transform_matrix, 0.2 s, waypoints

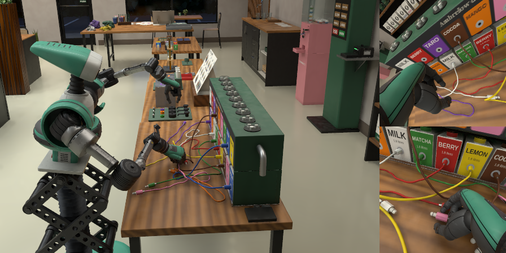R 481 119 17, 7 47 -88, 100 -5 6, 14, tips 15 27 124, 15 68 126, 6 44 77, -10 41 66, -22 39 60. L 471 331 263, 0 0 -100, -98 -18 0, 13, tips 15 -27 124, 15 -67 126, 6 -44 74, -10 -40 66, -21 -39 60. Base. Camera 452 -1653 875, 5 93 -36, 100 -6 -2
right matrix: 0.018 0.997 0.074 0.481 0.880 -0.050 0.472 0.119 0.474 0.056 -0.879 0.017; gripper: 0.014; thumb: 0.015 0.027 0.124; index: 0.015 0.068 0.126; middle: 0.006 0.044 0.077; ring: -0.010 0.041 0.066; little: -0.022 0.039 0.060
left matrix: 0.179 -0.984 0.002 0.471 -0.984 -0.179 -0.001 0.331 0.002 -0.002 -1.000 0.263; gripper: 0.013; thumb: 0.015 -0.027 0.124; index: 0.015 -0.067 0.126; middle: 0.006 -0.044 0.074; ring: -0.010 -0.040 0.066; little: -0.021 -0.039 0.060
base: 0.000 0.000 0.000

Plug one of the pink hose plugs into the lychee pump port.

right matrix: 0.017 0.997 0.072 0.481 0.880 -0.050 0.472 0.119 0.474 0.055 -0.879 0.016; gripper: 0.007; thumb: 0.015 0.032 0.124; index: 0.015 0.063 0.126; middle: 0.006 0.044 0.075; ring: -0.010 0.041 0.065
left matrix: 0.179 -0.984 0.001 0.471 -0.984 -0.179 -0.001 0.331 0.002 -0.001 -1.000 0.263; index: 0.015 -0.067 0.125; ring: -0.010 -0.041 0.066
